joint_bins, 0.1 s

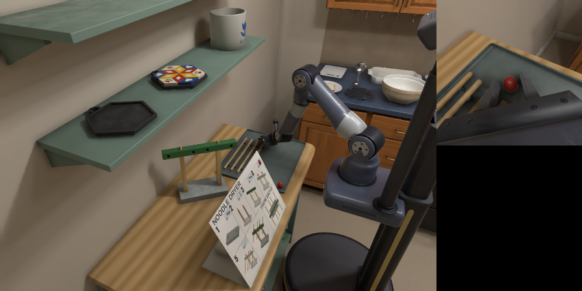R joints 17 62 100 -149 39 -11, 562 -233 875, 62 -53 -58, -65 -76 0, 42. Torso joints 582. Base. Camera 142 1182 1865, 37 -73 -58, -90 -44 -2

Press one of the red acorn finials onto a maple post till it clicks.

128 128 128 128 128 128 34 128 128 128 128
